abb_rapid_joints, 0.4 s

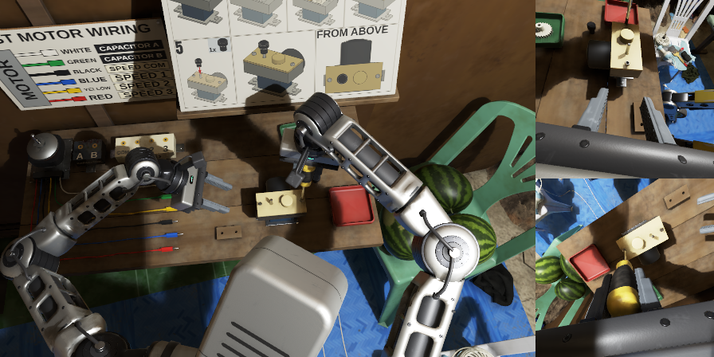R joints 111 14 -91 71 -71 100 -122, 484 -41 1010, -1 0 -100, -1 100 0, 29. L joints 55 56 -50 108 -75 68 -42, 441 131 888, 9 -73 -68, -99 -13 0, 46. Torso joints 302. Base. Camera 77 -43 1860, 40 8 -91, 20 -98 0
T_ROB_R: MoveAbsJ [111.2,13.6,-91.2,70.9,-71.0,100.4,-122.0], vmax, fine, tool0;
T_ROB_R: g_MoveTo 28.9;
T_ROB_L: MoveAbsJ [55.0,55.9,-50.2,107.8,-75.3,67.8,-41.6], vmax, fine, tool0;
T_ROB_L: g_MoveTo 45.6;
Set_torso [301.7];
Set_base [0.0,0.0,0.0];

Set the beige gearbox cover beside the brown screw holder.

T_ROB_R: MoveAbsJ [108.8,13.4,-87.8,71.0,-74.3,102.5,-158.4], vmax, fine, tool0;
T_ROB_R: g_MoveTo 18.8;
T_ROB_L: MoveAbsJ [55.0,55.9,-50.2,107.7,-75.3,67.9,-41.6], vmax, fine, tool0;
Set_base [-0.1,0.0,0.0];
